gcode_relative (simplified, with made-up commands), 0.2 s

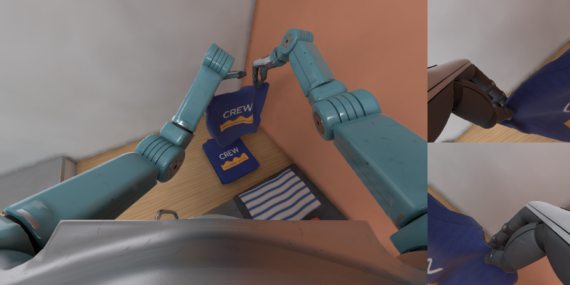R 675 -192 1322, 1 0 -100, 89 45 1, 2, tips 15 30 125, 21 46 124, 4 48 126. L 563 26 1321, 0 0 -100, -89 -45 -1, 1, tips 16 -32 125, 21 -49 125, 4 -48 126. Base. Head 0 55. Camera 83 0 1699, 57 0 -82, 0 -100 0

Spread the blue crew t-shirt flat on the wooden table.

T1 G91 G1 X-0.8 Y-0.7 Z19.9 A0.0 B0.0 C0.0 S0.0
T2 G91 G1 X0.2 Y-0.4 Z18.8 A0.0 B0.0 C0.0 S0.0
